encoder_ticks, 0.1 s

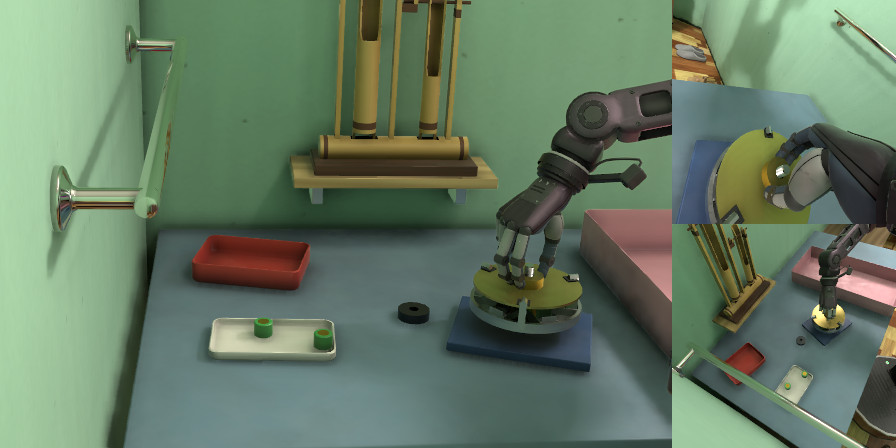R joints 108 76 -123 109 121 -50 -59, 409 -251 887, 0 0 -100, 25 97 0, 32, tips 13 17 104, 20 60 105, 5 62 105, -8 34 54, -18 33 49. Torso joints 613. Base. Camera -118 772 1373, 59 -72 -36, -76 -64 4
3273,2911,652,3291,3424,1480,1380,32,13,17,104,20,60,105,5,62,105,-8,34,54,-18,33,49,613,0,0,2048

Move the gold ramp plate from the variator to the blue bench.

3273,2911,652,3291,3424,1480,1380,17,14,32,101,20,54,104,5,55,104,-8,34,53,-17,33,48,613,0,0,2048
